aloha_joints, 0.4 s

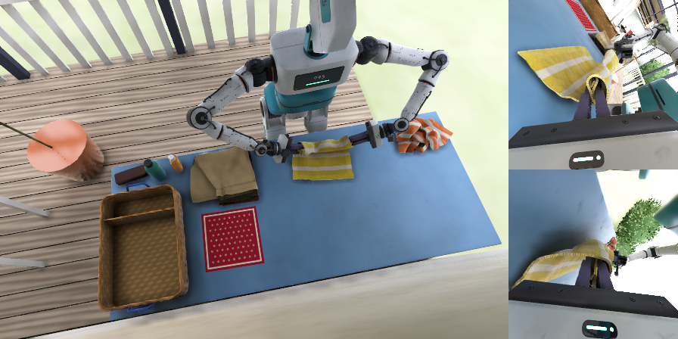R joints 92 62 -135 124 10 20 106, 319 -50 70, 4 93 -37, -48 34 81, 11. L joints 71 74 -105 113 157 -44 132, 331 122 71, -5 -93 -37, -51 -29 81, 9. Torso joints 329. Base. Camera 850 -400 1296, -37 6 -93, 22 98 -3
[1.233, 1.292, -1.834, 1.979, 2.744, -0.762, 2.301, 0.07, 1.610, 1.086, -2.353, 2.161, 0.171, 0.355, 1.841, 0.08, 0.329, 0.000, 0.000, 0.000]

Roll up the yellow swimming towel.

[1.269, 1.295, -1.875, 1.980, 2.755, -0.758, 2.805, 0.04, 1.612, 1.091, -2.360, 2.168, 0.184, 0.350, 2.331, 0.04, 0.330, 0.000, 0.000, 0.000]
